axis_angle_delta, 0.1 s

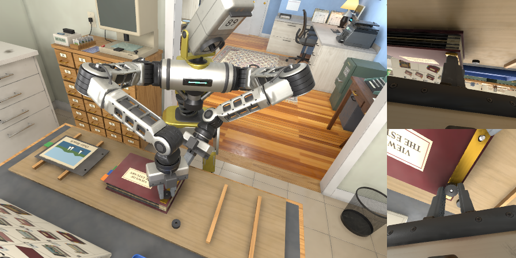R 495 -104 71, 0 0 -100, -29 96 0, 24. L 394 -56 70, 52 -50 -69, 69 73 0, 0. Base. Camera 912 -96 626, -80 10 -59, 6 99 9

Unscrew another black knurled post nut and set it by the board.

right position: 0.0 -0.1 -0.1; rotation: -0.01 0.00 1.00 29.0; gripper: 0.0
left position: -0.1 0.0 -0.4; rotation: 0.56 0.82 0.04 0.6
base: 0.0 0.0 0.0
